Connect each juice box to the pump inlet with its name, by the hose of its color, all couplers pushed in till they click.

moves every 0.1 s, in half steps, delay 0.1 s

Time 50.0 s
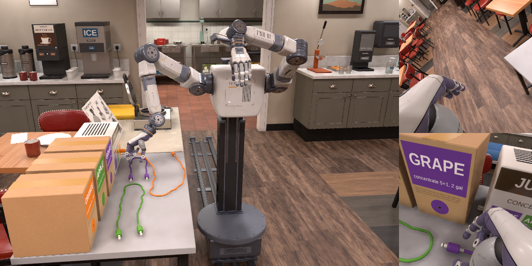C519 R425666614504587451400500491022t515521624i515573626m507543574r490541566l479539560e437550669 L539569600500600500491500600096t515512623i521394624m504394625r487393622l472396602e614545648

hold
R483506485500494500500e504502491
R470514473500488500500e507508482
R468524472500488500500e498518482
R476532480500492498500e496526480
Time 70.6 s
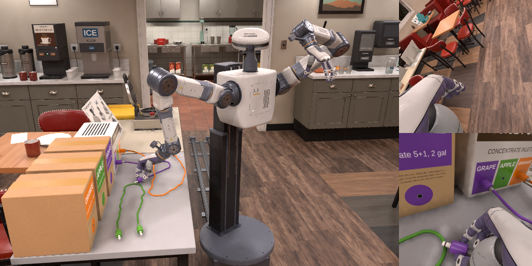C519 R433683601468586461422500563007t515530624i517560625m506544571r490540563l479539557e464567583 L629569617500600500437500577096t515512623i521394624m504394625r487393622l472396602e675540689

R500502500m500500497l500500498
Ri502480492m500500497r500500497l500500498
R500500500
R500488500t503521493m500500497r500501497l500501498e501486506
R500466500500502498500e510460510
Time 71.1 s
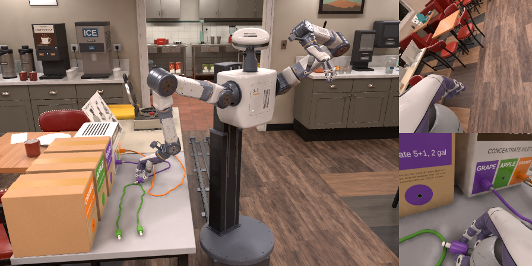C519 R433683601468586461422500563006t515531624i517560626m506544566r490540558l479540553e464566583 L629569617500600500437500577096t515512623i521394624m504394625r487393622l472396602e675540689

R495452497497510496500m500500497l500501498e521440512
R492452489495524495500e527434513
R491462484493532493500t504521493m500501498r500501499l500501499
R488468480492536491500
R486472480492536491500
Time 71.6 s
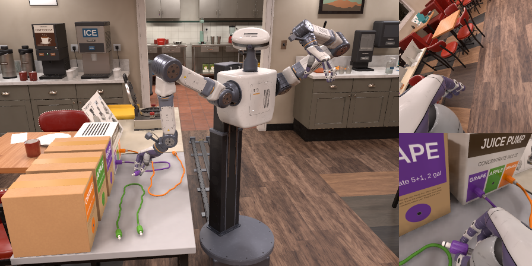C519 R431672599464586464437506578007t515531624i517560626m506545563r490541557l478541551e470551586 L629569617500600500437500577096t515512623i521394624m504394625r487393622l472396602e675540689

R486474480490536492500r499502499
R488480480489536494500
R488490480489536494500e524488489
R483498479489536496500e516500489
R483508475489536496500
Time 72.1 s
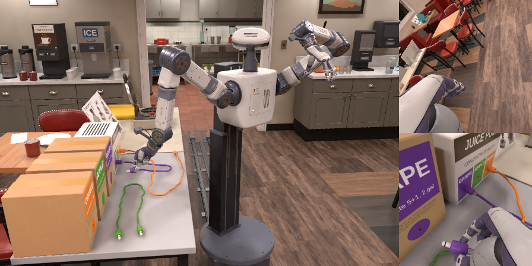C519 R427668594459585468462516591007t515531624i517560626m506545563r490543556l478541551e477546584 L630569617500600500437500577096t515512623i521394624m504394625r487393622l472396602e675540689

R477514476489534496500
R471520475489534496500
R462522481491526498500
R454522487496516499500
R460516494t506521493
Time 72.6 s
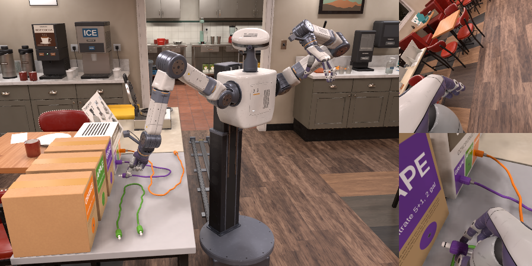C519 R420672589453584473489525596007t514531624i517560626m506545563r490543556l478541551e473550584 L629569617500600500437500577096t515512623i521394624m504394625r487393622l472396602e675540689

hold
R496500501
hold
hold
hold
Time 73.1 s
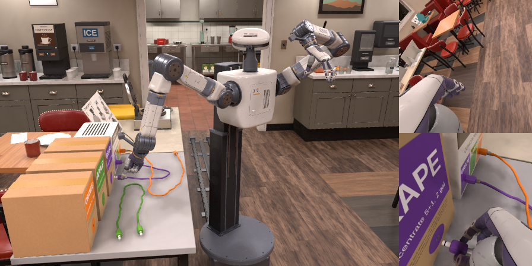C519 R416674588453584473490525596007t516531624i517560626m506545563r490543556l478541551e470553585 L630569617500600500437500577096t515512623i521394624m504394625r487393622l472396602e675540689

hold
hold
hold
hold
hold
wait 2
